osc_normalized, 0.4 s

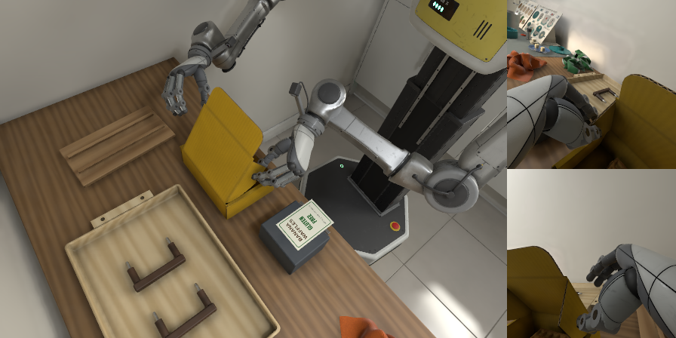R 679 -223 158, 25 81 -53, 86 7 51, 56, tips 13 14 134, 25 86 136, 6 87 136, -11 87 131. L 626 5 133, 76 -27 -60, -36 -93 -4, 0, tips 17 -42 134, 25 -60 136, 7 -57 135, -11 -54 130. Base. Camera 880 317 751, -33 -44 -83, -85 52 7

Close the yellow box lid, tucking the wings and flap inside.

[-0.003, 0.015, 0.002, 0.001, -0.005, 0.024, -0.09, 0.000, 0.000, 0.000, 0.000, 0.000, 0.000, 0.000, 0.000, 0.000, 0.000, 0.000, 0.000, 0.000, 0.000, 0.000, 0.000, 0.000, 0.000, 1.00, 0.000, 0.000, 0.000, 0.000, 0.000, 0.000, 0.000, 0.000, 0.000, 0.000, 0.000, 0.000, 0.000, 0.000, 0.000]
